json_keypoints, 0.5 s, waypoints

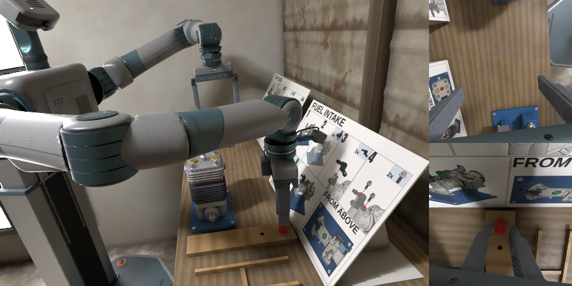R 749 -173 63, 0 0 -100, 11 -99 0, 30. L 547 197 223, 0 -1 -100, -97 -25 0, 126. Base. Camera 730 -701 493, -21 89 -39, 98 18 -13
{"right": {"points": [749.2, -173.3, 183.1, 746.5, -148.5, 63.1, 752.1, -198.2, 63.1]}, "left": {"points": [546.5, 198.1, 342.7, 476.1, 179.5, 222.6, 617.4, 215.4, 222.8]}, "base": [0.0, 0.0, 0.000]}

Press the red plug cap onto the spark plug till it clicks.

{"right": {"points": [749.4, -173.5, 158.8, 746.8, -148.7, 38.8, 752.4, -198.4, 38.8]}, "left": {"points": [547.1, 198.5, 342.6, 476.2, 179.6, 222.9, 617.5, 215.6, 222.3]}, "base": [-0.4, 0.0, 0.000]}
